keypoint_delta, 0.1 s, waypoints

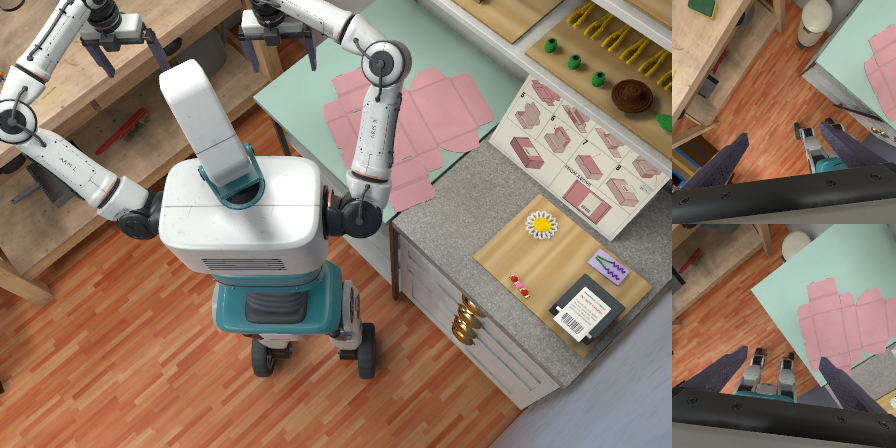R -240 1176 917, 0 100 0, 100 0 -4, 128. L -589 1145 905, 0 100 0, 100 0 -3, 128. Base. Camera 1530, -9 92 39, 100 10 0

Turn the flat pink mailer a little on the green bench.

R500500500499500500499500500 L500500500499500500499500500 B520497359
